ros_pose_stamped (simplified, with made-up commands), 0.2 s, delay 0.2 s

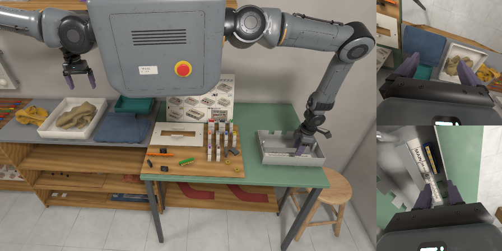R 111 -601 94, 2 7 -100, -98 19 0, 40. L 310 435 377, 0 0 -100, 0 100 0, 94. Base. Camera -668 -65 926, 77 0 -64, -2 -100 -3
right_pose: {position: {x: 0.1113, y: -0.6007, z: 0.0937}, orientation: {x: -0.635, y: 0.772, z: 0.021, w: 0.028}}
right_gripper: {position: 0.0400}
left_pose: {position: {x: 0.3100, y: 0.4351, z: 0.3775}, orientation: {x: 0.000, y: -1.000, z: 0.000, w: 0.000}}
left_gripper: {position: 0.0940}
base: {forward: 0.0000, left: 0.0000, turn_left: 0.000}

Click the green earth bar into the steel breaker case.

right_pose: {position: {x: 0.1046, y: -0.4850, z: 0.0948}, orientation: {x: -0.547, y: 0.830, z: 0.060, w: 0.094}}
right_gripper: {position: 0.0916}
left_pose: {position: {x: 0.3099, y: 0.4358, z: 0.3777}, orientation: {x: 0.000, y: -1.000, z: 0.000, w: 0.000}}
